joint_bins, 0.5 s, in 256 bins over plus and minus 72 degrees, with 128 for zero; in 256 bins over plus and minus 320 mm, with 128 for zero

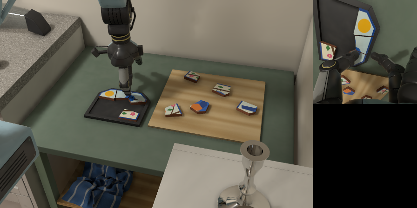R joints 17 48 12 108 -26 26 -1, 688 -94 834, 1 -4 -100, 96 27 0, 29, tips 0 -27 176, 30 122 160, 0 25 178, -30 125 157. Torso joints 565. Camera -246 -537 1587, 73 27 -63, 32 -95 -3

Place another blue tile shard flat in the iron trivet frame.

149 140 147 101 117 149 71 62 128 128 128 128 128 128 128 128 128 128 128 128 128
